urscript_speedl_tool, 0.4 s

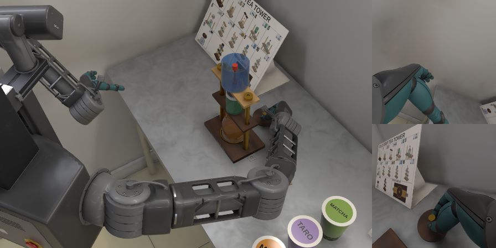R 193 1180 969, -48 75 45, 69 0 73, 7, tips 15 31 124, 16 61 126, 6 43 74, -10 40 66. L -331 942 942, 46 58 67, 82 0 -57, 96, tips 15 13 123, 21 -105 124, 4 -107 126, -12 -107 122. Base. Camera 2010, -6 78 62, 100 8 0

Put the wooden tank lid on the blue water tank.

speedl(in_tool([0.000, 0.000, 0.000, 0.00, 0.00, 0.00]), a=5) # right
rq_move(255) # right
set_thumb([0.003, 0.022, -0.007]) # right
set_index([0.003, -0.020, -0.010]) # right
set_middle([0.000, 0.000, -0.008]) # right
set_ring([0.000, 0.000, -0.008]) # right
speedl(in_tool([0.000, 0.000, 0.000, 0.00, 0.00, 0.00]), a=5) # left
rq_move(0) # left
set_thumb([0.000, 0.000, 0.000]) # left
set_index([0.000, 0.000, 0.000]) # left
set_middle([0.000, 0.000, 0.000]) # left
set_ring([0.000, 0.000, 0.000]) # left
set_base([0.000, 0.000, 0.000])
